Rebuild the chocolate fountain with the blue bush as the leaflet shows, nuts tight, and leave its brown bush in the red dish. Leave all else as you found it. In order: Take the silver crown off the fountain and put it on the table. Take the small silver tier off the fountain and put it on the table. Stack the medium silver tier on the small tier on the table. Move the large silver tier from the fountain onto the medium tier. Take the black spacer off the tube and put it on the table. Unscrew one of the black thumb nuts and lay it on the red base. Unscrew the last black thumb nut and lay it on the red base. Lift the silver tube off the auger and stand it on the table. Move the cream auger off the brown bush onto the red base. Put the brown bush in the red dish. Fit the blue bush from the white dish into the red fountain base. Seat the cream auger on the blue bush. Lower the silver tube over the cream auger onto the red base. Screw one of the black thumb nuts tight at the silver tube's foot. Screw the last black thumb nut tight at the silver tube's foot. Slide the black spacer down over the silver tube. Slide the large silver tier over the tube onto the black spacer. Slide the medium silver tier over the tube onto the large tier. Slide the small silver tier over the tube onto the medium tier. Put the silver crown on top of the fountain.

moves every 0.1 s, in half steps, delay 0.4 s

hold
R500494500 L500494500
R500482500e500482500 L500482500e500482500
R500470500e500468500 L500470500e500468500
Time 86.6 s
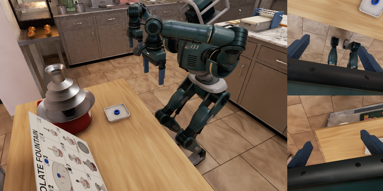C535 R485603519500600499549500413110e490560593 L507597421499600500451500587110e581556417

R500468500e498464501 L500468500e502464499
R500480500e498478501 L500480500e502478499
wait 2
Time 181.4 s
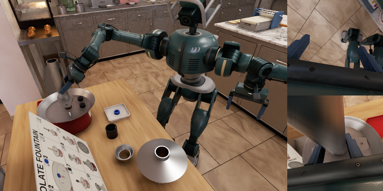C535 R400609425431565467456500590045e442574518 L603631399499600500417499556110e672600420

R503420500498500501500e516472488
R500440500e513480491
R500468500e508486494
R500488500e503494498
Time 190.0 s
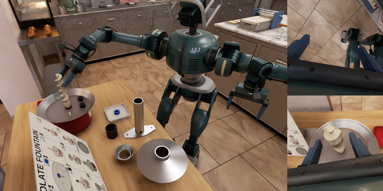C535 R402604426443564449433500575063e439581528 L604631399499600500417499556110e672600420

R500498500500500500481
hold
hold
hold
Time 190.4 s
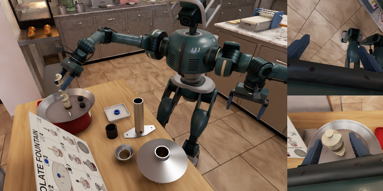C535 R400606424443564449433500575063e439582526 L604631399499600500417499556110e672600420

R500500500500500500485
hold
hold
hold
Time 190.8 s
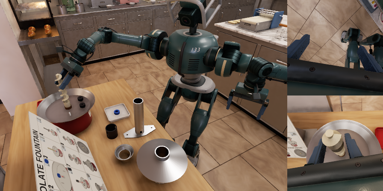C535 R400606424443564449433500575044e439582526 L604631399499600500417499556110e672600420

hold
R500500500500500500495
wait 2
R500488500
R500474500
R502462499
R502462499
R499474498
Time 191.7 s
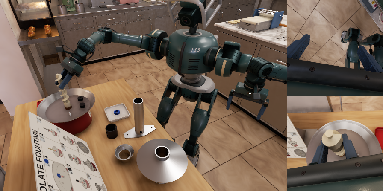C535 R400606424443564449433500575032e439582526 L604631399499600500417499556110e672600420

R500490500
hold
R500500500
R496500498
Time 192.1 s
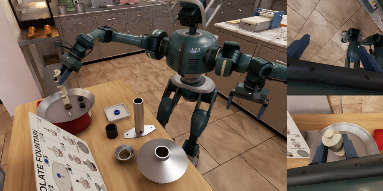C535 R400599424443564449433500575032e439580525 L604631399499600500417499556110e672600420

R486498488
R474496477
R465502468
R461512466e505498459
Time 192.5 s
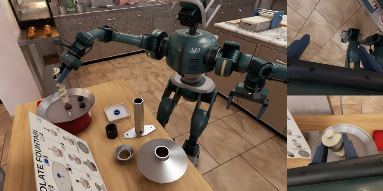C535 R400598424443564449433500575032e439579525 L604631399499600500417499556110e672600420

R462530463
R464542467
R475540476
R486530488
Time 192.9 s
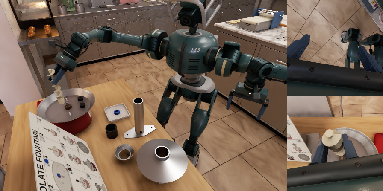C535 R395598420443565449433500575032e440579520 L604631399499600500417499556110e672600420

R497520495
R498518501
hold
R500504500
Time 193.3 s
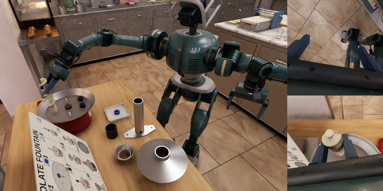C535 R388605413443565449433500575032e441581512 L604631399499600500417499556110e672600420

hold
hold
R500502500500500500530
hold
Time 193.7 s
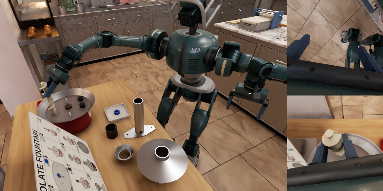C535 R388609413443564449433500575032e441583512 L604631399499600500417499556110e672600420

hold
hold
hold
hold
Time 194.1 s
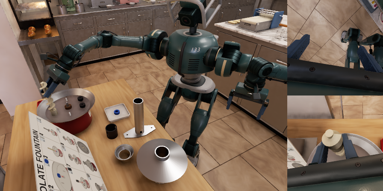C535 R388609412443564449433500575034e441583512 L604631399499600500417499556110e672600420

hold
R500500500
hold
hold
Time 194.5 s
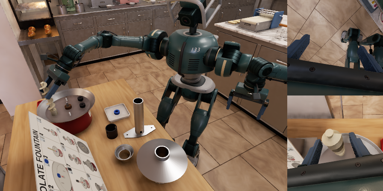C535 R388609412443564449433500575062e441583512 L604631399499600500417499556110e672600420

R507492507
R516484516
R522490521503500498500
R527508525505500494495
R536536533512500486500
R544560542518500480492
R550572546519500479500
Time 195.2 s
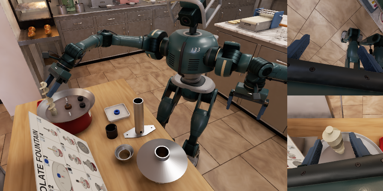C535 R390607415443564449433500575062e440582514 L604631399499600500417499556110e672600420

R551572545518500480500e495508528
R541556534512500486500
R527536525507500493500
R514520512
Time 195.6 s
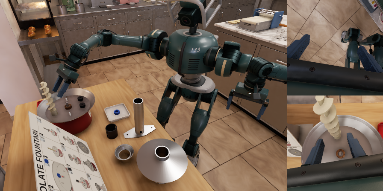C535 R398616422450575456433500575053e439583519 L604631399499600500417499556110e672600420

R503508505500500497500
hold
hold
R493512493
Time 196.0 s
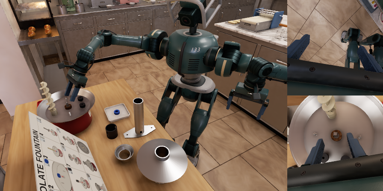C535 R406626429457581462433500575053e438585524 L604631399499600500417499556110e672600420

R486524488
R481534484
R481536484
R485532486
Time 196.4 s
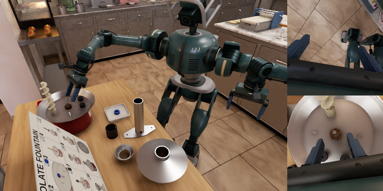C535 R406627429457582461433500575053e438585524 L604631399499600500417499556110e672600420

R490522490
R494510495
hold
hold
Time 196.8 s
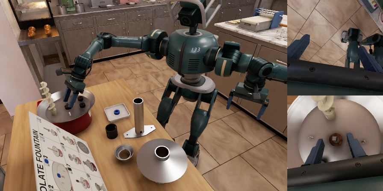C535 R402634425458582462433500575053e438588521 L604631399499600500417499556110e672600420

R500500500500500500489
hold
hold
hold
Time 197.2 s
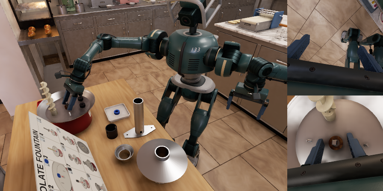C535 R401636424457582462433500574053e438589519 L604631399499600500417499556110e672600420

R501500502500500500485
hold
R500498500
hold
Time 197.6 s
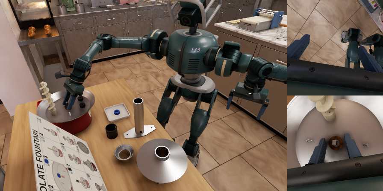C535 R401636424457582462433500575042e438589519 L604631399499600500417499556110e672600420

hold
hold
R500482500
R500464500
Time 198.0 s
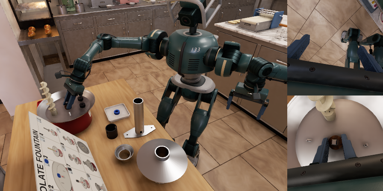C535 R401636425457582462433500575029e438589519 L604631399499600500417499556110e672600420

R500452500
R502454499
R499468498
hold
R500500500
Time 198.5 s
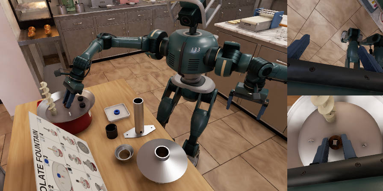C535 R401632425457582462433500575029e438588519 L604631399499600500417499556110e672600420

hold
R497500502
R482498513
R463494524500498500500
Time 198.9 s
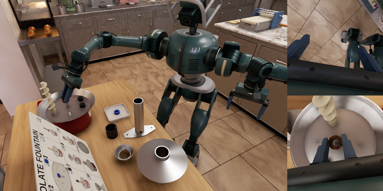C535 R401625424457582462433500575029e439586519 L604631399499600500417499556110e672600420

R442480539
R424466549500498500500
R414464556500498500500e499492520
R411476558500498500500e500496517
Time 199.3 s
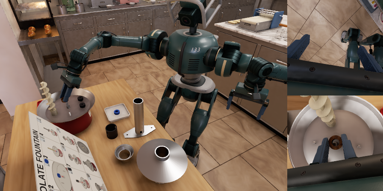C535 R398625426457582462433500574029e439586520 L604631399499600500417499556110e672600420

R414500559500496500500e498504511
R418522558501496502500
R424546556501496502500
R434562552498494501500
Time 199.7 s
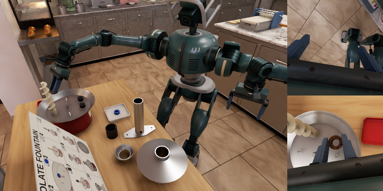C535 R382619437458582461432500573029e438585524 L604631399499600500417499556110e672600420

R443578550498492501500
R450584547500490500500
R455586544500488500500
R462582539500486500500
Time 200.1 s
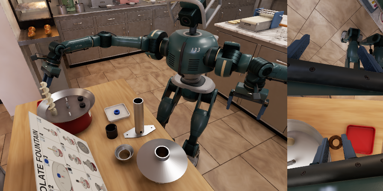C535 R366625449460582460429500571029e438588526 L604631399499600500417499556110e672601420

R472566530501488502500
R486544515501490502500
R495522506
hold
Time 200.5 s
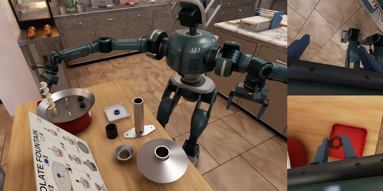C535 R355643458463582456424501565029e437597526 L604631399499600500417499556110e672601420

hold
hold
R500516500
R500534500
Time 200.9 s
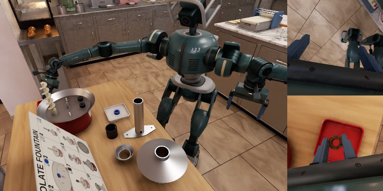C535 R352651462465582454420500560029e437602523 L604631399499600500417499556110e672601420

R500542500
R500540500
R500532500
R500522500
R500510500
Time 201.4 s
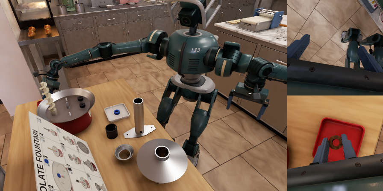C535 R352655462465582455420500560029e437604522 L604631399499600500417499556110e672601420

hold
hold
R500502500
R500500500500500500523
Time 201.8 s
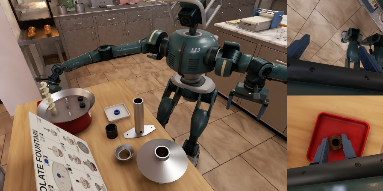C535 R352661462465582454420500560029e438607521 L604631399499600500417499556110e672601420

hold
hold
hold
hold
hold
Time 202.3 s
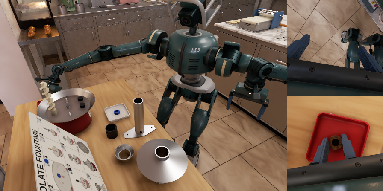C535 R352661462465582454420500560031e438607521 L604631399499600500417499556110e672601420

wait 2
R506486508
R513470515
R519446523
R528428522500502500500
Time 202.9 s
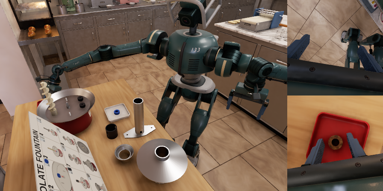C535 R352661462465582454420500560052e438607521 L604631399499600500417499556110e672601420

R535410512502504499500
R543404499500506497500
R552404483499506498500
R561412476500506500500
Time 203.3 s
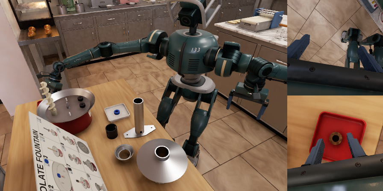C535 R355655464465582454420500561052e437603530 L604631399499600500417499556110e672601420

R572422471500506500500
R580434471500506500500e506478523
R590446471500506500500e506478518
R598458472500506497500
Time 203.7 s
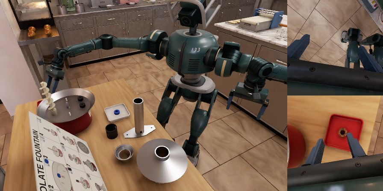C535 R364636465463582456423500564052e438596541 L604631399499600500417499556110e672601420

R604474473500506497500
R605484475500506500500
R607498478500506500500
R607510481500506497500
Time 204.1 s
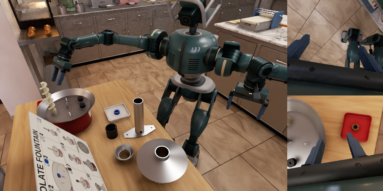C535 R380621459461581457426499567052e439591546 L604631399499600500417499556110e672600420

R606522484500506497500
R606534484502506499500
R601546487500504500500e497496482
R598554489499504498500
